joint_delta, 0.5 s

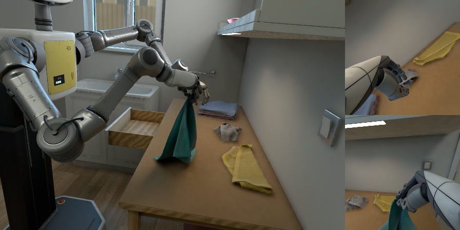R joints 46 37 -26 118 34 -75 77, 710 -110 1149, 26 59 -76, 97 -17 20, 0, tips 17 40 134, 27 54 136, 9 53 136, -11 52 132. L joints 98 70 -128 101 23 -23 102, 744 329 1002, 17 0 -98, -98 11 -17, 22, tips 15 -32 134, 25 -69 135, 7 -70 135, -11 -69 132. Torso joints 752. Base. Camera 736 -965 1363, -10 94 -33, 99 14 8

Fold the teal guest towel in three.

R500500501500500500500500t504534484i492479490m496487494r500500500 L500500500500500500500501t500500500m500500500 B500497500
